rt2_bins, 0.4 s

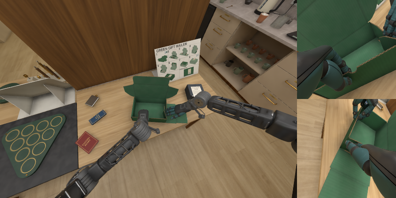R 474 -227 842, -5 -26 -96, 16 95 -27, 29, tips 55 104 74, 27 143 97, 4 153 103, -16 144 98. L 455 20 843, 11 0 -99, -99 -2 -11, 0, tips 15 -37 123, 25 -48 125, 6 -50 125, -10 -43 55. Base. Head 0 60. Camera 227 0 1505, 50 0 -87, 0 -100 0

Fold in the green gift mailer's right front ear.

0 121 162 125 128 128 128 176 128 128 128 128 128 128 128 128 128 128 128 128 128 128 128 128 128 128 254 128 128 128 128 128 128 128 128 128 128 128 128 128 128 128 128 128
